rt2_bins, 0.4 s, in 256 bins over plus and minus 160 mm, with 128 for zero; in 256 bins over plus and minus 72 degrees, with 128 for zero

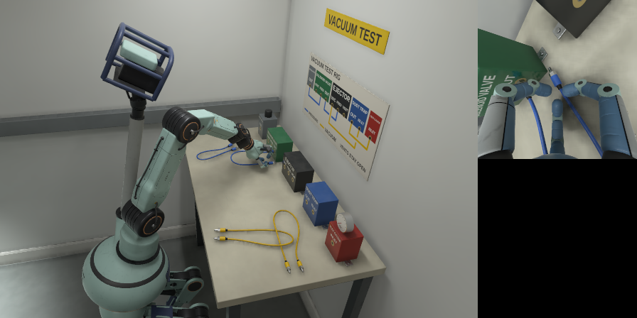R 554 289 27, 65 14 -75, -73 -17 -66, 19, tips 0 -18 133, 15 9 132, -15 9 132. Base. Camera 79 -973 911, 22 81 -55, 97 -24 2

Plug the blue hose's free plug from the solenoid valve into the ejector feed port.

0 141 130 115 128 128 129 220 128 128 128 128 128 128 128 128 128 128 128 128
